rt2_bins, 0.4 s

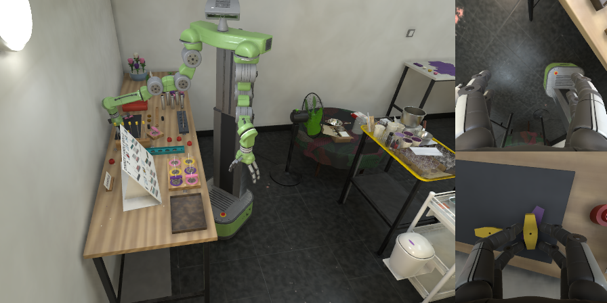R 428 -542 28, -24 -3 -97, 51 84 -15, 26, tips 18 -21 147, 18 21 147, -18 21 147, -18 -21 146. L 396 428 144, 0 0 -100, 0 -100 0, 126, tips 18 74 147, 18 -74 147, -18 -74 147, -18 74 147. Base. Camera 1407 1015 1122, -67 -46 -58, -59 81 4

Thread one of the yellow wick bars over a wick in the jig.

0 128 128 128 128 128 128 215 128 131 128 128 124 128 128 125 128 128 130 128 128 128 128 128 128 128 0 128 128 128 128 128 128 128 128 128 128 128 128 128 128 128
